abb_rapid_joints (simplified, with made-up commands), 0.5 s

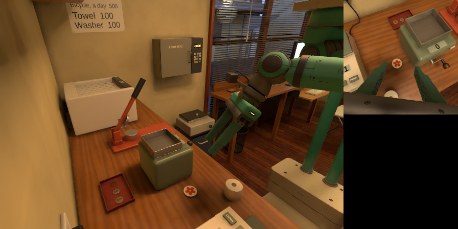R joints -68 90 90 142 115 68 -45, 534 -45 1011, 48 -26 -84, -56 -83 -6, 68. Camera 875 297 1332, -46 -78 -42, -86 51 -2
MoveAbsJ [-67.7,89.7,89.8,142.5,115.4,68.2,-44.7], v10, fine, tool0;
g_MoveTo 68.0;

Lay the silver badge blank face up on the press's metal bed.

MoveAbsJ [-68.9,72.4,104.3,141.5,147.5,70.1,-57.5], v200, fine, tool0;
